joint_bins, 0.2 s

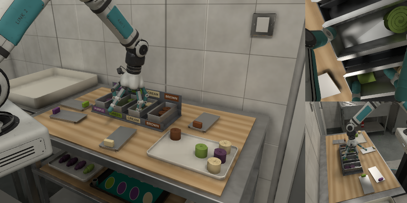R joints -8 38 97 14 50 59, 590 126 69, -10 17 -98, 48 -85 -20, 107, tips 0 -62 147, 113 -37 129, 37 50 147, -36 50 147, -113 -37 129. Torso joints 713. Base. Camera -31 -641 492, 65 65 -39, 70 -71 -2

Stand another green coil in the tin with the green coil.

128 131 126 130 129 126 174 128 129 128 128 128 128 127 127 128 129 127 129 128 128 128 128 128 128 128
